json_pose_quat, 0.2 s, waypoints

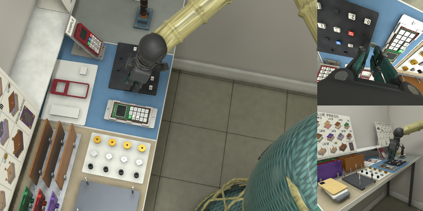R 673 65 863, 16 20 -97, -59 80 7, 13. Base. Camera 158 548 2245, 26 -32 -91, -70 -71 5
{"arm": {"position": [0.673, 0.065, 0.863], "rotation": [0.110, -0.307, 0.943, 0.072], "gripper": 0.013}, "base": [0.000, 0.000, 0.000]}

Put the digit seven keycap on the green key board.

{"arm": {"position": [0.624, 0.101, 0.863], "rotation": [0.116, -0.304, 0.941, 0.095], "gripper": 0.007}}
